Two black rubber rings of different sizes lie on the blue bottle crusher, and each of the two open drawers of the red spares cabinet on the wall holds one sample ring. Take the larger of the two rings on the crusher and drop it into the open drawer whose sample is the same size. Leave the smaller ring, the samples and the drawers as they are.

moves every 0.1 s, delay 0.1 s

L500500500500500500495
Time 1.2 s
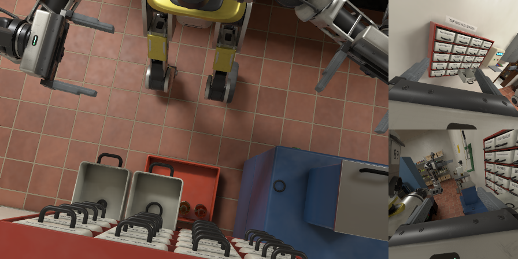C581 R464664305597507477477507403110e401729337 L568654282443507418418496557110e618719331

L500502499501500500500
L500504498502499499492
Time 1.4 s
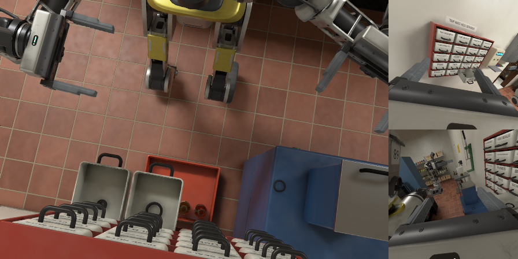C581 R464664305597507477477507403110e401729337 L568654282443507418418495557105e618719331

L499509497505498497500
L499515495508498496495
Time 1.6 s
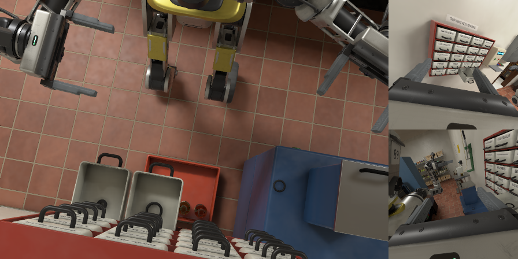C581 R464664305597507477477507403110e401729337 L568656281444511418417495555100e619718332

L499522493511497495500
L499528491513496493495
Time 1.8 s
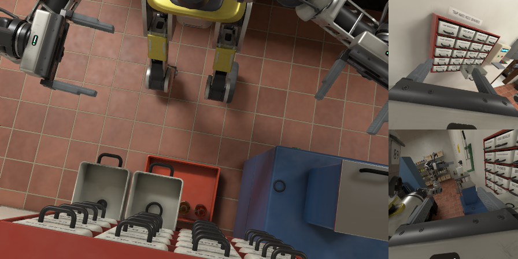C581 R464664305597507477477507403110e401729337 L567660280447519418416494553095e620717333

L498532491515496492500
L499535491516495492496
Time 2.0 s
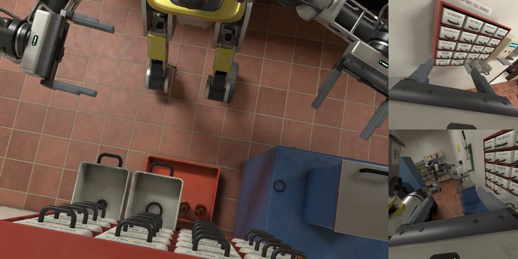C581 R464664305597507477477507403110e401729337 L567667278451532419414493550090e622715335

L500537490516495493500
L500539490516494493495
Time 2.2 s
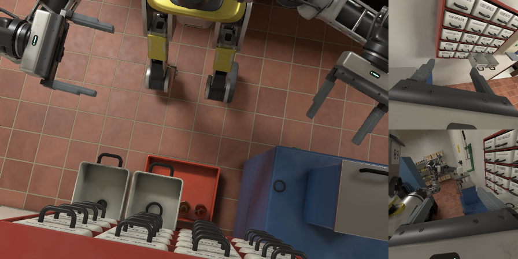C581 R464664305597507477477507403110e401729337 L567675276456544422411492546086e623713337

L499540490517494493500
L500543490516493493495
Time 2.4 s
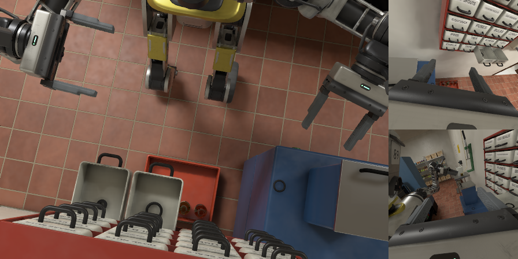C581 R464664305597507477477507403110e401729337 L567684273462555426409491540081e625710338

L501547490516492494500
L501550490516492494495
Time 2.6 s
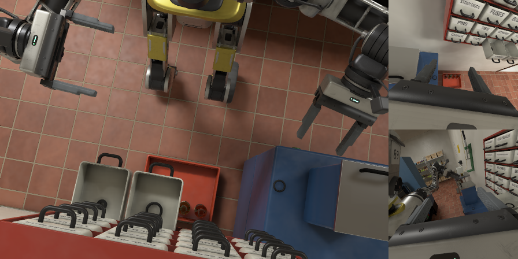C581 R464664305597507477477507403110e401729337 L567694271469566431406491534076e626708340

L502552490514492495500
L503553491513491496495
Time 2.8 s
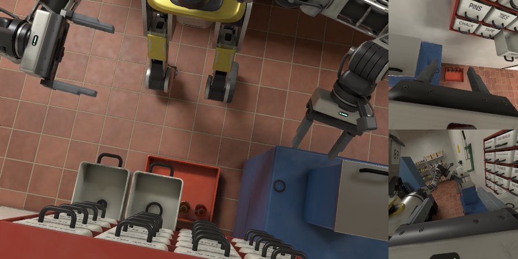C581 R464664305597507477477507403110e401729337 L567705269476574437404491527071e627705341

L503553491511490497500
L503553491510490498495
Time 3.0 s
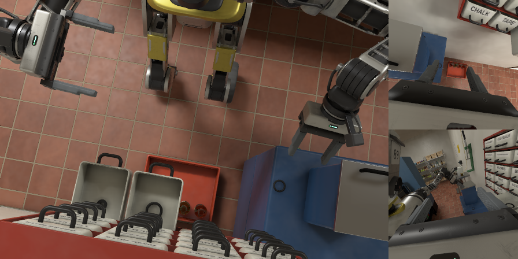C581 R464664305597507477477507403110e401729337 L568717267482580443402491519066e627704341

L503553492509490499500
L503553491508489499495
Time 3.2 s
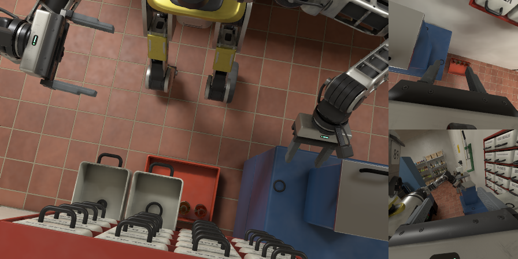C581 R464664305597507477477507403110e401729337 L569729265487584447401491511061e627706340

L502554491507489498500
L502553491506489498500
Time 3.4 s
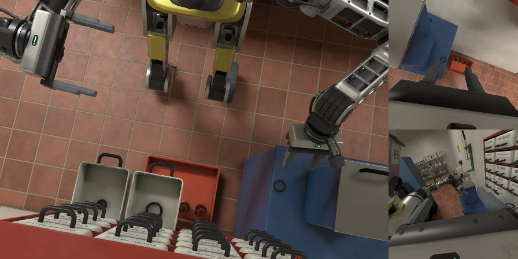C581 R464664305597507477477507403110e401729337 L569740263492587451400492502056e624713337

L502553491505489498500
L503553491505488497500
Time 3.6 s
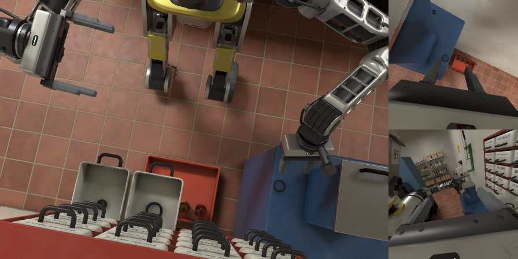C581 R464664305597507477477507403110e401729337 L570752261497589454400493494056e621719336

L503552491504488497500
L503550491504488497500
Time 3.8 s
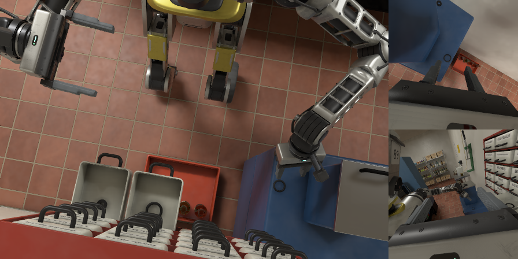C581 R464664305597507477477507403110e401729337 L570763259503590457401496484056e617725335

L503545492503489498500
L503537493502491498500
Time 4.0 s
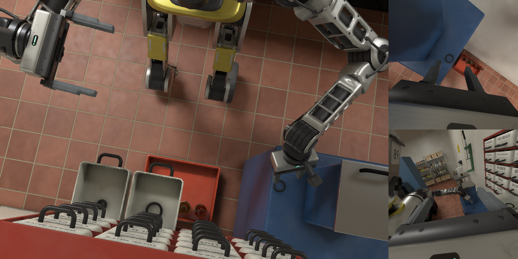C581 R464664305597507477477507403110e401729337 L571774257508591460403498476056e613730333

L502527495501494499500
L501517497501496499500
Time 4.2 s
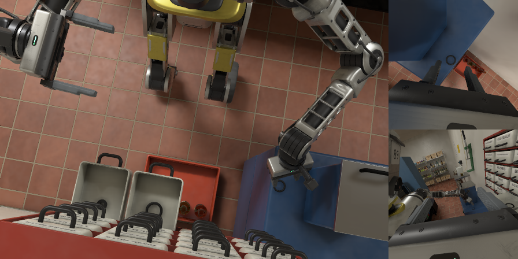C581 R464664305597507477477507403110e401729337 L572780256511592462404499471056e611733333

L501509498
L501503499500499500500
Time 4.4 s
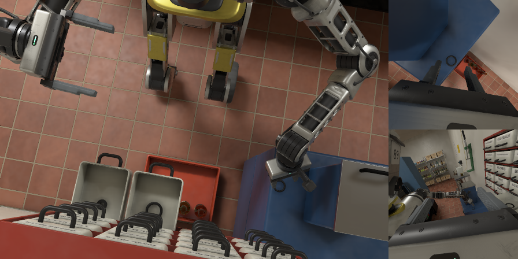C581 R464664305597507477477507403110e401729337 L572782255512592463405500469056e609734333

hold
hold
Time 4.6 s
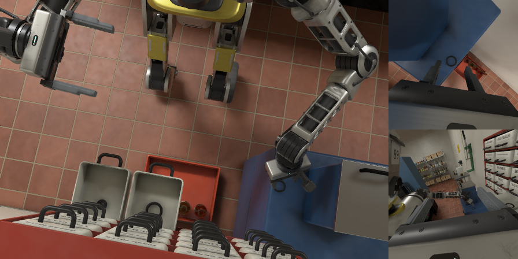C581 R464664305597507477477507403110e401729337 L572782255512592463405500469056e610734333

hold
L500502499
L500506499
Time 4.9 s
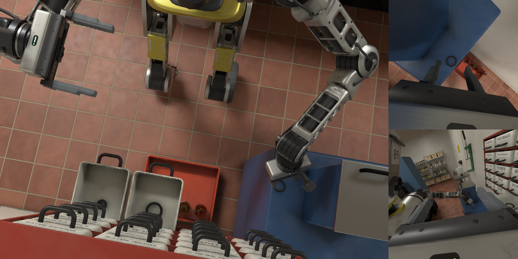C581 R464664305597507477477507403110e401729337 L572783255512592463405500469056e609734333

L501513497
L502519496
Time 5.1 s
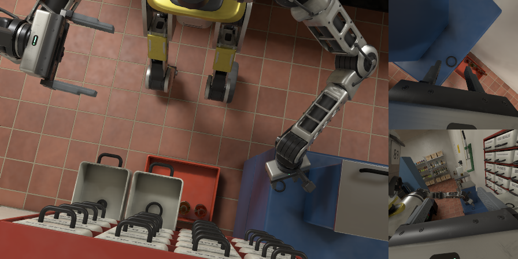C581 R464664305597507477477507403110e401729337 L572785255512592463405500469056e609735333

L502525495
L502528494
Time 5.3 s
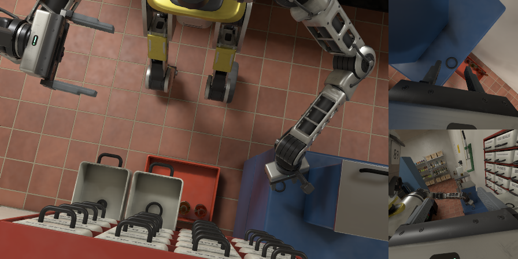C581 R464664305597507477477507403110e401729337 L573790253512592463405500469056e607737333

L502526494
L502521495
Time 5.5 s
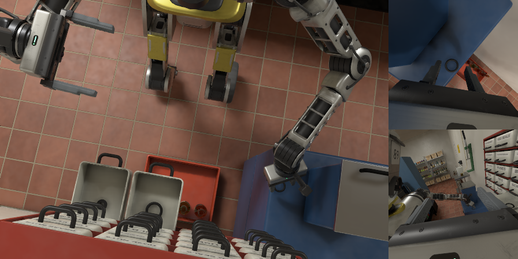C581 R464664305597507477477507403110e401729337 L573796252512592463405500469056e606739333

L502514496
L501509498
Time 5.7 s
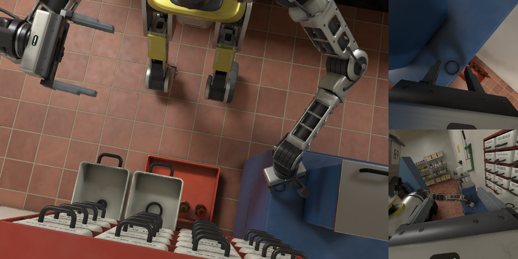C581 R464664305597507477477507403110e401729337 L573800251512592463405500469056e604740333

L500506499
L500504500
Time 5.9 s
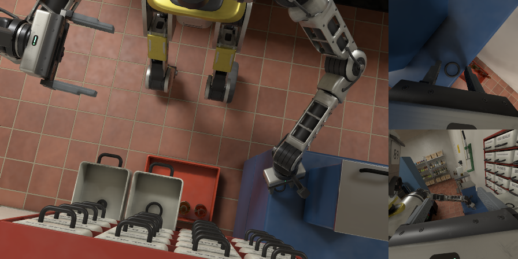C581 R464664305597507477477507403110e401729337 L574801251512592463405500469056e604740333

L500502500
hold
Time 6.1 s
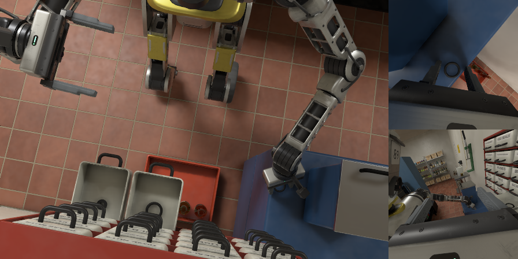C581 R464664305597507477477507403110e401729337 L574802251512592463405500469056e604740333

hold
L500500500500500500470
hold
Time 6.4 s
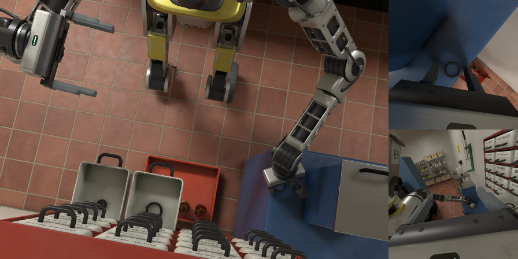C581 R464664305597507477477507403110e401729337 L574802251512592463405500469053e604740333

hold
hold
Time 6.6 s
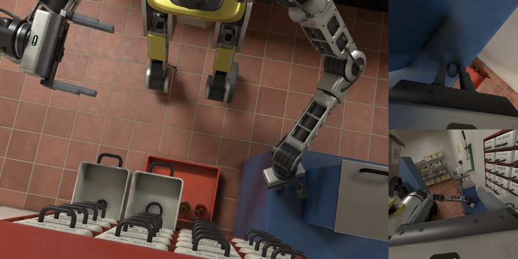C581 R464664305597507477477507403110e401729337 L574802251512592463405500469026e604740333

hold
hold
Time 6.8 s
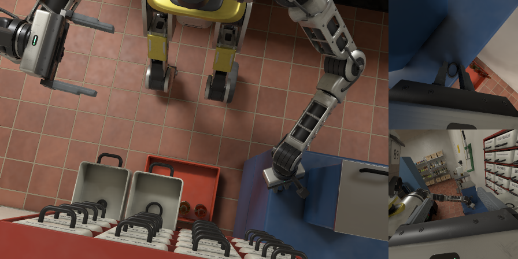C581 R464664305597507477477507403110e401729337 L574801251512592462405500469026e604740333

L500496500
L500491500
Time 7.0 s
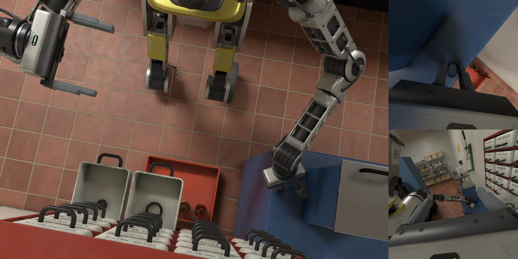C581 R464664305597507477477507403110e401729337 L574801251512592463405500469027e604740333

L500481500
L500472500
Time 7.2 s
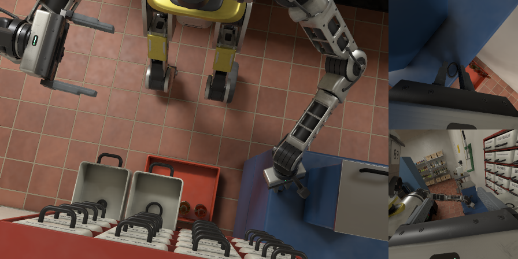C581 R464664305597507477477507403110e401729337 L574797251512592463405500469027e605739332

L500468499
L500470499
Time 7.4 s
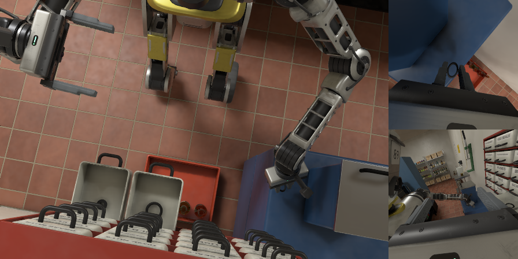C581 R464664305597507477477507403110e401729337 L574790251512592462405500469027e607737332

L500477500
L500486500
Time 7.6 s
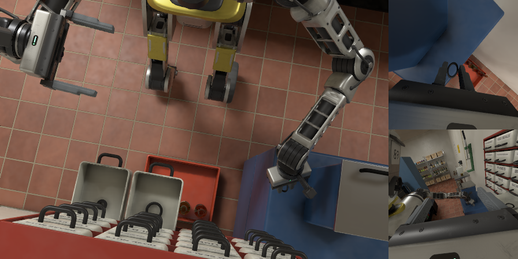C581 R464664305597507477477507403110e401729337 L574785251512592462405500469027e608735331

L500494500
L500498500
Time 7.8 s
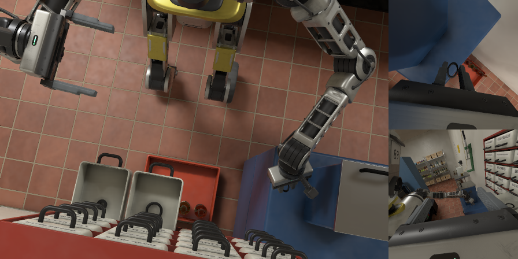C581 R464664305597507477477507403110e401729337 L574783251512592462405500469027e608735331

hold
hold
L497496500500501501500
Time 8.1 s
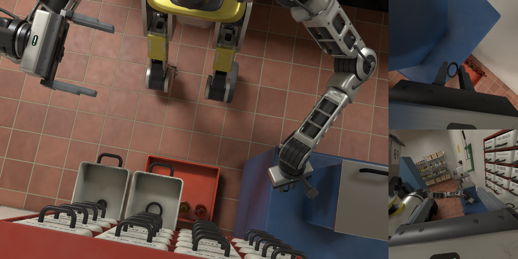C581 R464664305597507477477507403110e401729337 L574783251512592463405500469027e608734331

L493491500500503502500
L488482500499505504500
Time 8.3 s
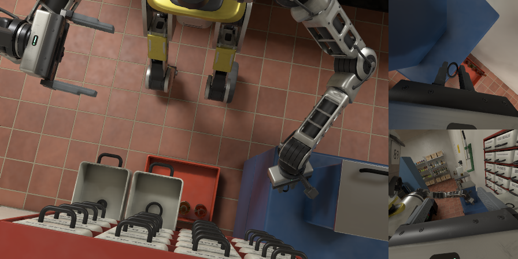C581 R464664305597507477477507403110e401729337 L572781251510592462404498471027e609734331

L482474501498507506500
L475464502498510507500
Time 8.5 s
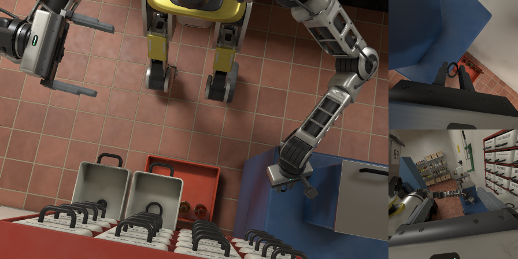C581 R464664305597507477477507403110e401729337 L568776251504592461403494476027e609733330

L471457502498512508500
L469454503498512509500
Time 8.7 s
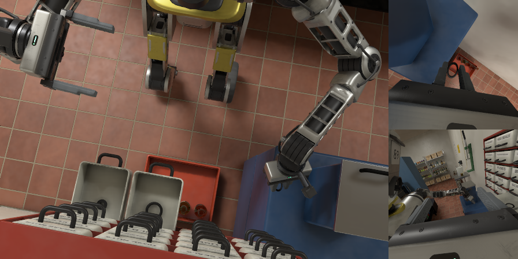C581 R464664305597507477477507403110e401729337 L562767252495591459402488485027e610731329

L468454504498511509500
L467454504498511509500
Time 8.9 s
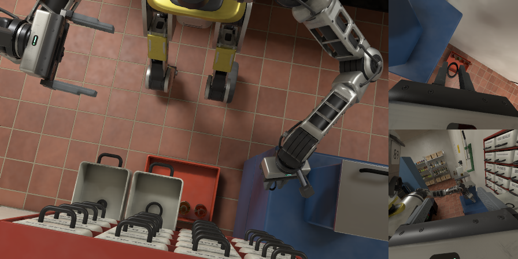C581 R464664305597507477477507403110e401729337 L555757253486590458402481493027e610729326

L466454503498511508500e488498482
L466454503498510507500e485498479
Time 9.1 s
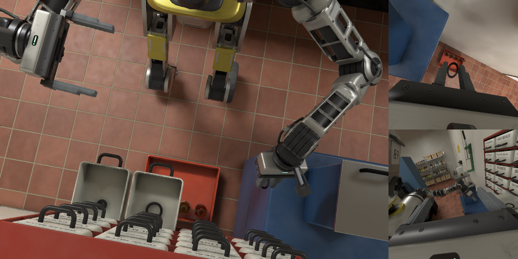C581 R464664305597507477477507403110e401729337 L548747253477588458403475502027e607729322

L466454504498510507500e482495476
L465455504498509506500
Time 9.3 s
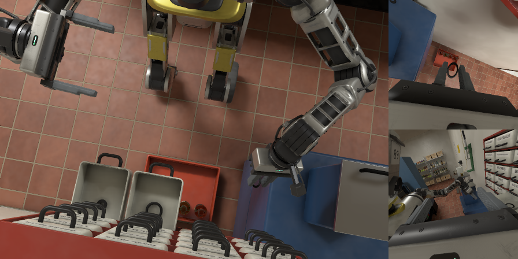C581 R464664305597507477477507403110e402729337 L541737254470586459405471509027e604728317

L464456503498508505500
L463458503498507504500
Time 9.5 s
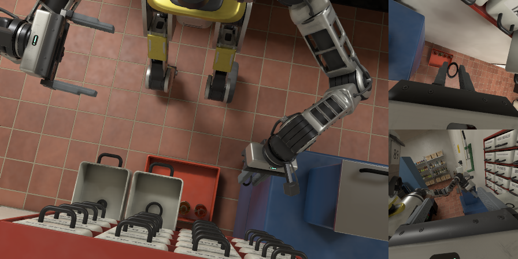C581 R464664305597507477477507403110e402729337 L533727255464584459407468516027e598725311

L462459502498507503500e478477471
L461461502497506501500e480467471
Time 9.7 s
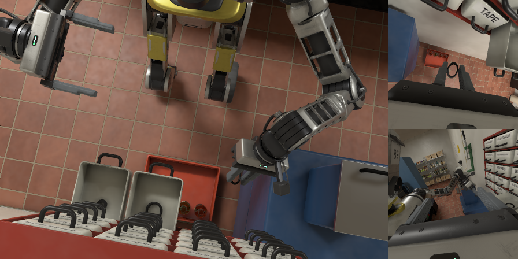C581 R464664305597507477477507403110e402729337 L525718255460583460408466521027e593721304

L459463501496504500500e477467473
L456467500496503499500e468470474
